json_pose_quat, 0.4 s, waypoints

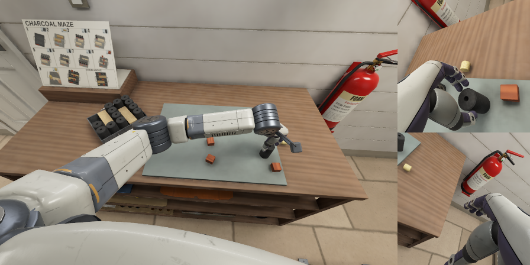R 360 -516 262, 0 0 -100, 100 0 0, 96, tips 15 -12 123, 21 106 124, 4 106 125, -13 107 122, -28 104 102. L 512 -188 85, 0 0 -100, -70 71 0, 45, tips 15 -16 125, 24 -78 126, 7 -76 125, -10 -41 66, -21 -39 59. Base. Head 12 52. Camera 123 16 600, 60 13 -79, 21 -98 0
{"right": {"position": [0.360, -0.516, 0.262], "rotation": [0.000, -0.707, -0.707, 0.000], "gripper": 0.096, "thumb": [0.015, -0.012, 0.123], "index": [0.021, 0.106, 0.124], "middle": [0.004, 0.106, 0.125], "ring": [-0.013, 0.107, 0.122], "little": [-0.028, 0.104, 0.102]}, "left": {"position": [0.512, -0.188, 0.085], "rotation": [0.001, 0.379, -0.925, 0.000], "gripper": 0.045, "thumb": [0.015, -0.016, 0.125], "index": [0.024, -0.078, 0.126], "middle": [0.007, -0.076, 0.125], "ring": [-0.010, -0.041, 0.066], "little": [-0.021, -0.039, 0.059]}, "base": [0.000, 0.000, 0.000], "head": [0.208, 0.909]}

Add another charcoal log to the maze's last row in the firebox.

{"left": {"position": [0.512, -0.187, 0.071], "rotation": [0.000, 0.379, -0.926, 0.001], "gripper": 0.021, "thumb": [0.016, -0.022, 0.124], "index": [0.024, -0.068, 0.126], "middle": [0.007, -0.068, 0.125], "ring": [-0.010, -0.041, 0.065]}}
